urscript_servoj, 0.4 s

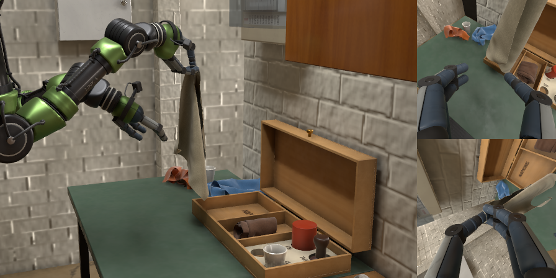R joints -13 -2 132 23 -40 162, 581 -46 447, 70 37 -62, -54 -29 -79, 0, tips 0 -2 144, 12 2 146, -12 1 147. L joints -54 -3 114 -36 -62 159, 468 -37 274, 64 38 -66, 51 -86 0, 63, tips 0 41 146, 12 -40 146, -12 -40 147. Torso joints 773. Base. Camera 109 -1396 586, 35 91 -23, 93 -36 0
servoj([-0.2350, -0.0294, 2.2985, 0.3987, -0.7014, 2.8359]) # right
rq_move(255) # right
set_thumb([0.000, -0.002, 0.144]) # right
set_index([0.012, 0.002, 0.146]) # right
set_middle([-0.012, 0.001, 0.147]) # right
servoj([-0.9400, -0.0591, 1.9862, -0.6244, -1.0757, 2.7762]) # left
rq_move(127) # left
set_thumb([0.000, 0.041, 0.146]) # left
set_index([0.012, -0.040, 0.146]) # left
set_middle([-0.012, -0.040, 0.147]) # left
set_torso([0.773])
set_base([0.000, 0.000, 0.0000])

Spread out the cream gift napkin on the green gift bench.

set_thumb([0.000, 0.020, 0.130]) # right
set_index([0.012, -0.016, 0.136]) # right
set_middle([-0.012, -0.018, 0.136]) # right
servoj([-0.8720, 0.0225, 1.8384, -0.6218, -1.0146, 2.8085]) # left
rq_move(126) # left
